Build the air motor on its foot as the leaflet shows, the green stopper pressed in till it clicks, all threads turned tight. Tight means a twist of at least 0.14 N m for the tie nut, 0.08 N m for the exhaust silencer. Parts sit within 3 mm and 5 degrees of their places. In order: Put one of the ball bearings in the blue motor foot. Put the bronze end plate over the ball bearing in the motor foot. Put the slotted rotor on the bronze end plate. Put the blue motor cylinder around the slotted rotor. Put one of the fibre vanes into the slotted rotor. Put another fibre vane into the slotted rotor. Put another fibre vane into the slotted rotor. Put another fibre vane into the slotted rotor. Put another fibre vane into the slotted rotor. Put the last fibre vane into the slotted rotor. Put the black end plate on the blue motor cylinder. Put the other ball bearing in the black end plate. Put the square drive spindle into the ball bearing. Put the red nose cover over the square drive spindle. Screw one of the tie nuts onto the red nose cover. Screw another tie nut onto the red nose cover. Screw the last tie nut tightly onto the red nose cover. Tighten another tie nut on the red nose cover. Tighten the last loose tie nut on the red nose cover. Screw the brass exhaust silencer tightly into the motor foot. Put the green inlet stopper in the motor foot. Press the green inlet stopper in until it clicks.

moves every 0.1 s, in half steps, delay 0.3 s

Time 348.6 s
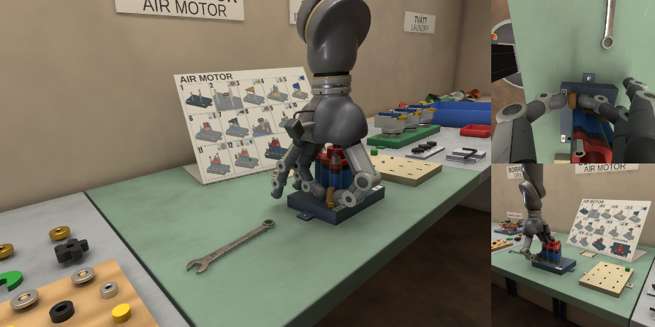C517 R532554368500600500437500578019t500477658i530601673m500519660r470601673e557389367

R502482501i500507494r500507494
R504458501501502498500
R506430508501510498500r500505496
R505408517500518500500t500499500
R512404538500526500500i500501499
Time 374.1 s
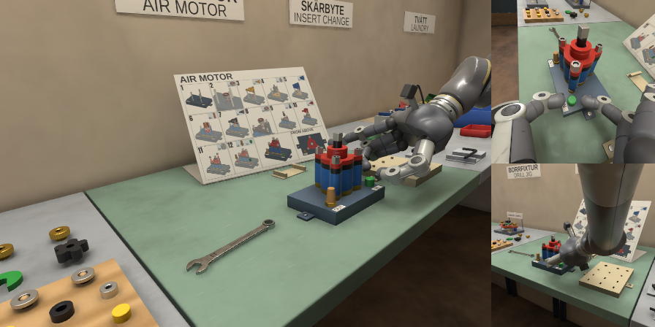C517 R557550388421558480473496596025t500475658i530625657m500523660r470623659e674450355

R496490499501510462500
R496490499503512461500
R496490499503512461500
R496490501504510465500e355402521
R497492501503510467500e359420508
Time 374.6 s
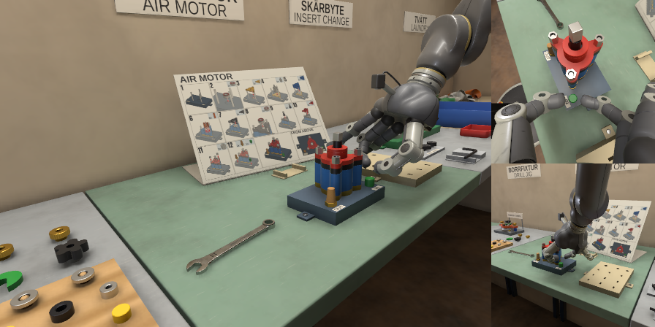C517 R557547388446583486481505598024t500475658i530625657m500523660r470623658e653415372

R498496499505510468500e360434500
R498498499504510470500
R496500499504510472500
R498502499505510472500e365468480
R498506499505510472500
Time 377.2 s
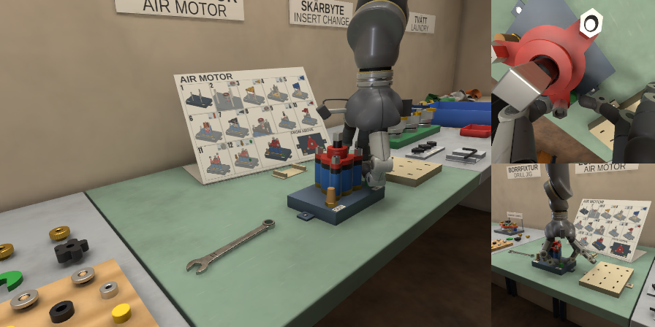C517 R557553388500600500512500599016t500479658i530624657m500519660r470623658e570387372

Rt500500499m500499500
Rt500503498i500499501m500496497r500500499
Ri500497502r500498501
Rt500504499i500496503m500496498r500498501
Rt500504498i500497503m500495498r500500499
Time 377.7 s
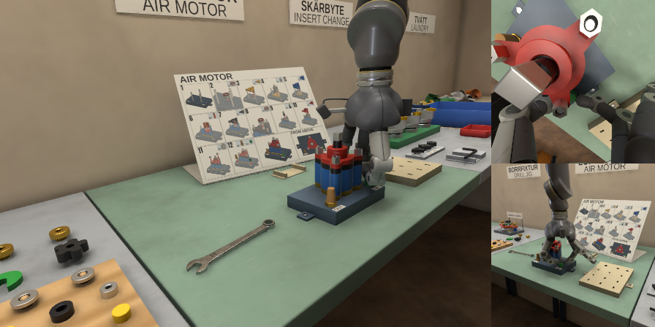C517 R557553388500600500512500599011t500480658i530624657m500515660r470623658e570387372

Ri500493505m500494497r500502499
Rt500505498i500493505m500493497r500502498
hold
Rt500506497i500495503m500491496r500499501
Ri500495503r500494504
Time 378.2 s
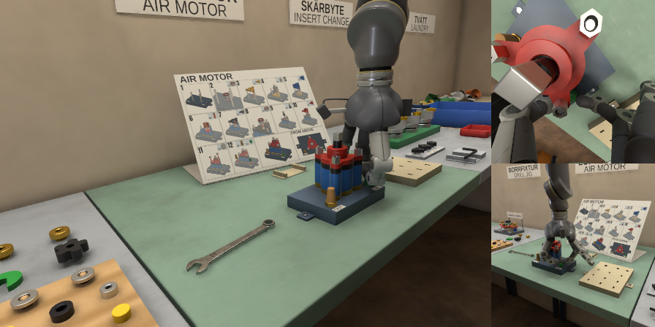C517 R557553388500600500512500599010t500481658i530617663m500515660r470616664e571387372

Rt500507497i500495503m500489495r500494504
hold
Rt500508496i500497503m500488494r500495503
Ri500497503m500487493r500494503
Rt500509495i500496503r500494504
R500502500i500497501m500486492
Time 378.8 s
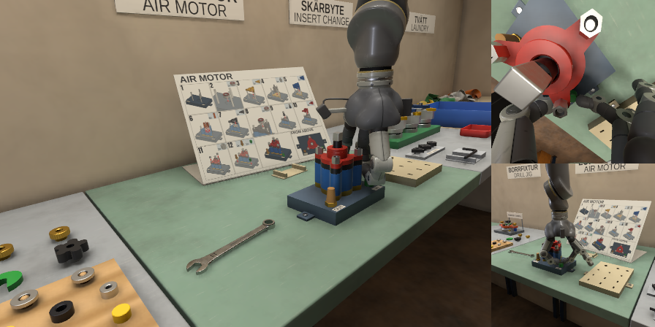C517 R557553388500600500512500599010t500481658i530609668m500515660r470611667e571387372

R500508500i500500499m500485492r500500501
R500514500t500510494i500502498m500484491r500502499
R500518500i500503498r500502498
R500522500t500511494m500483491r500502498
Ri500501500m500482491r500501499
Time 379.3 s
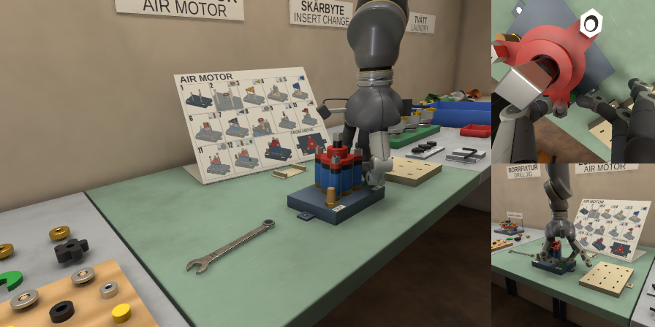C517 R557553388500600500512500599010t500481658i530605671m500515660r470605671e570387372

hold
Rt500512495i500499501m500481491
hold
Rt500513494i500498501m500480490r500498501
hold
Rt500514494i500498501m500478489
R500510500t500515494r500498501
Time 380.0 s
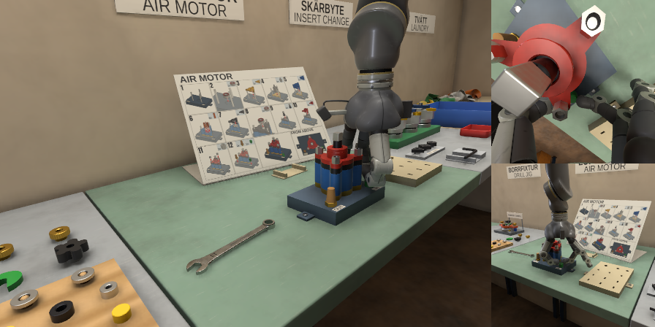C517 R557554388500600500512500599011t500481656i530606671m500515658r470606670e570388373

R500502500t500511495m500482492
R500502500t500504498m500494497r500500501
Rt500499499i500501500m500500499r500501499
Rt500497499m500502499
R500502500t500496500m500504500
Ri500499500m500503500
Ri500505497m500503500r500506497
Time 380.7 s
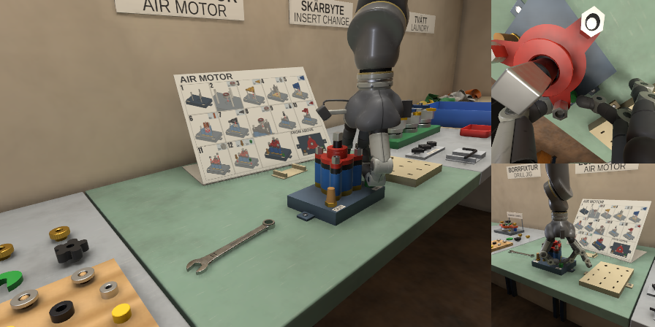C517 R557554388500600500512500599011t500481657i530606671m500515658r470605671e570388372

Ri500512492m500503501r500510494
R500496500t500498501i500514490r500511493
R500482500i500511491m500502502r500511492
R498462499t500496501i500508494m500504501r500509493
R492438499i500505496r500506495
R486420497t500497500m500504500
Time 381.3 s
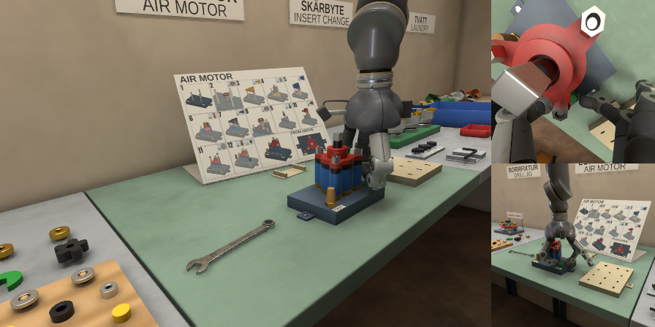C517 R557554388500600500512500599020t500477657i530616664m500520659r470615665e570388372

R482408496t500496500i500501499m500504500
R480404495r500501499
R479402495t500495500m500504500
R478402497e543446443
R478406497t500496500m500503500e538454446
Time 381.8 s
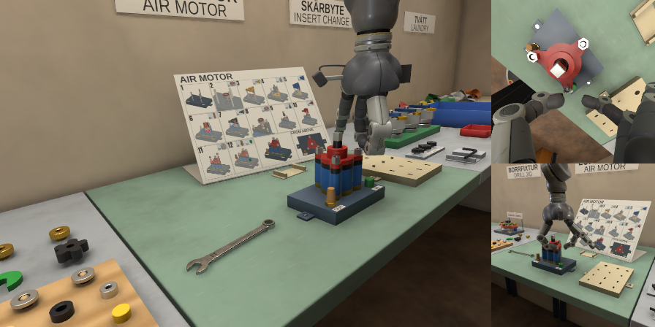C517 R554536387500600501512499599029t500473657i530624657m500525660r470624658e578374363

R479416495
R480438495
R484460498
R491482501
hold
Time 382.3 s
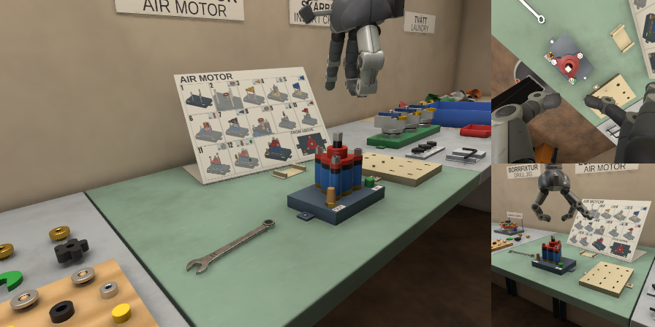C517 R548510386500600501512499599038t500468657i530625657m500530660r470624657e588359346

hold
hold
hold
hold
hold
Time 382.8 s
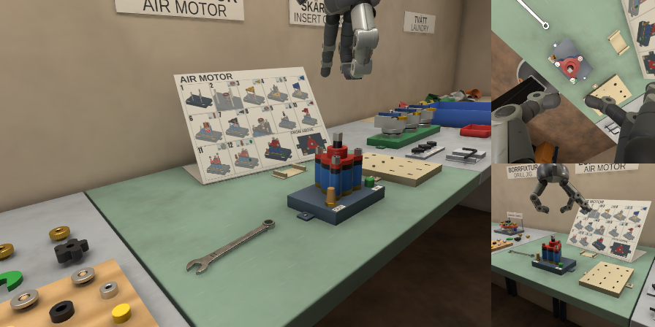C517 R546504386500600500512500599039t500467657i530625657m500530660r470624657e588357343

hold
hold
hold
hold
hold
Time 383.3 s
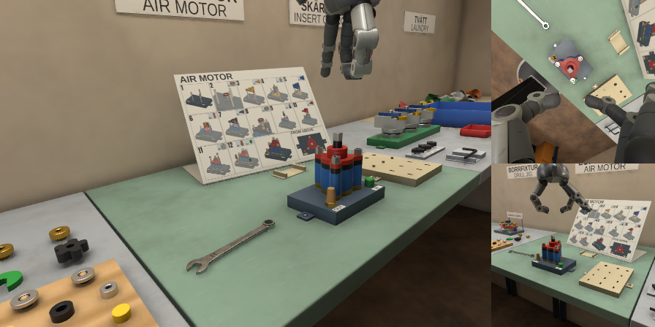C517 R546504386500600500512500599039t500467657i530625657m500530660r470624657e588357343

hold
hold
hold
hold
hold
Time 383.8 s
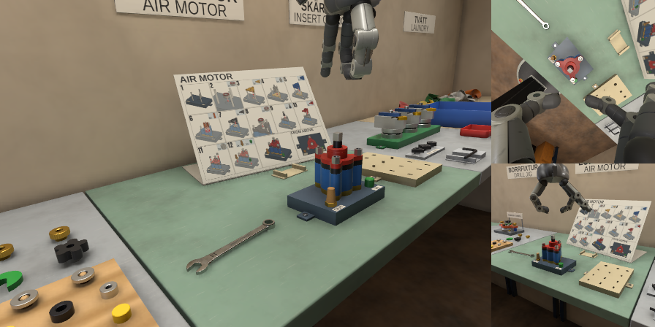C517 R546504386500600500512500599039t500467657i530625657m500530660r470624657e588357343

done
